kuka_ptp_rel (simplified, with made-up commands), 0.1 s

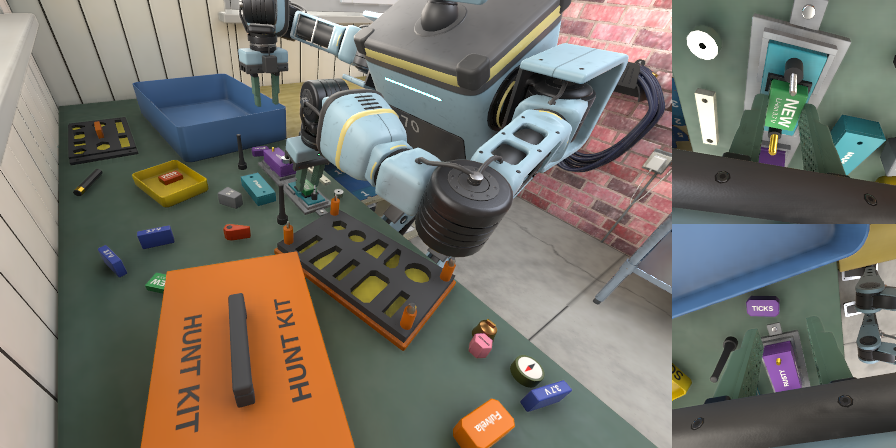R joints 142 72 -91 130 106 -99 -31, 381 -315 144, 0 0 -100, -100 0 0, 39. L joints 112 18 -80 112 82 -84 3, 412 -38 44, 0 -28 -96, 100 0 0, 28. Torso joints 321. Base. Camera 725 497 419, -47 -63 -62, -83 56 7

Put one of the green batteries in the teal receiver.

L: PTP_REL {A1 0.09, A2 -0.18, A3 0.06, A4 -0.04, A5 0.07, A6 -0.08, A7 0.15}
L: GRIP(0.0)
